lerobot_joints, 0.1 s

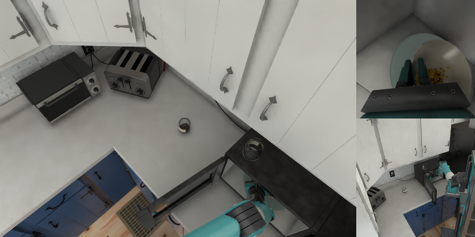R joints 63 73 83 -34 -19 -71, 636 -593 92, 75 -30 -59, -4 -91 41, 14. Torso joints 909. Camera 255 -249 1205, 54 3 -84, 3 -100 -2
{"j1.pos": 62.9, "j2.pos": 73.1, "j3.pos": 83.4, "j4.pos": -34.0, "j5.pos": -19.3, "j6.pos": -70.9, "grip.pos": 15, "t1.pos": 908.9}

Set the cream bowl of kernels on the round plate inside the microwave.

{"j1.pos": 62.9, "j2.pos": 73.5, "j3.pos": 82.9, "j4.pos": -34.6, "j5.pos": -19.0, "j6.pos": -71.0, "grip.pos": 0, "t1.pos": 908.6}
